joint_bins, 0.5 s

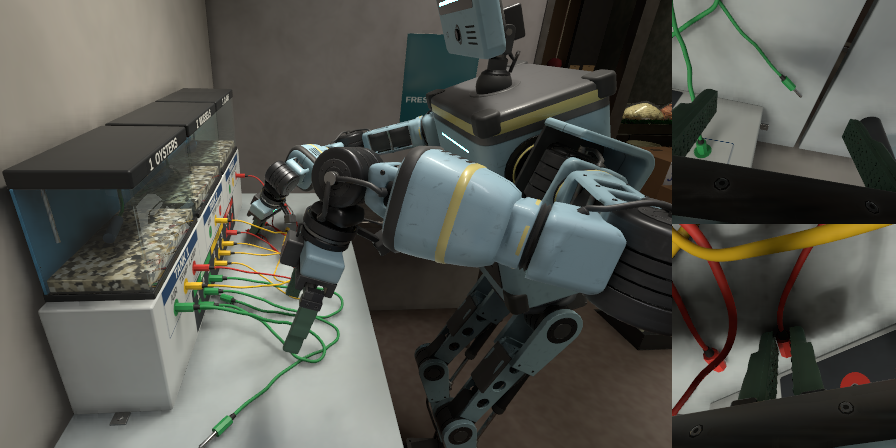R joints 87 31 -79 84 41 -85 84, 624 -228 18, 42 -26 -87, 50 86 -2, 13. L joints 126 74 -98 111 84 -80 38, 494 406 198, 33 1 -94, -1 100 1, 110. Torso joints 457. Base. Camera 478 856 545, -8 -90 -42, -100 7 3

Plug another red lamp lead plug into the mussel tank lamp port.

128 128 128 128 128 128 128 50 128 128 128 128 128 128 128 254 128 128 128 128
